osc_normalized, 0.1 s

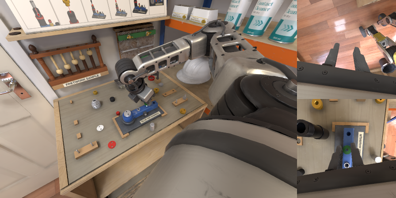R 345 -338 96, -1 -41 -91, -100 2 0, 21. L 310 309 239, 0 0 -100, -71 -70 0, 35. Base. Head -49 44. Camera 94 -62 471, 47 -54 -69, -75 -66 0

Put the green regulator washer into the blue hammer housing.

[0.002, 0.002, -0.011, 0.000, 0.000, 0.000, 0.72, 0.000, 0.000, 0.000, 0.000, 0.000, 0.000, 0.36, 0.000, 0.000, 0.000, 0.000, 0.000]
